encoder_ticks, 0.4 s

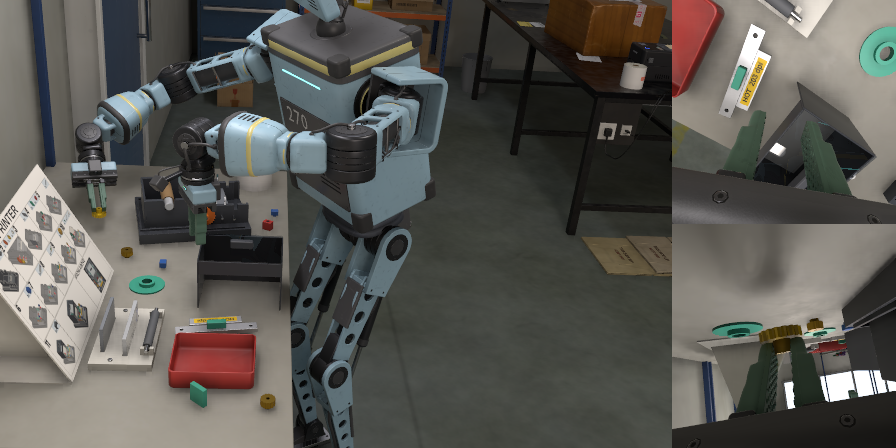R joints 70 52 -76 69 138 -54 86, 544 -269 63, 19 82 -55, -98 20 -4, 13. L joints 109 41 -96 96 93 -86 46, 498 217 196, -1 0 -100, -15 -99 0, 32. Torso joints 488. Base. Camera 1130 1573 959, -53 -73 -44, -83 56 7
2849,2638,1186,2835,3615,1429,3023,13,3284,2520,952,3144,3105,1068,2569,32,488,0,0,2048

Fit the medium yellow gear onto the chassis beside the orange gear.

2957,2713,1169,3025,3466,1432,2946,0,3281,2519,950,3142,3104,1069,2568,32,488,0,0,2048
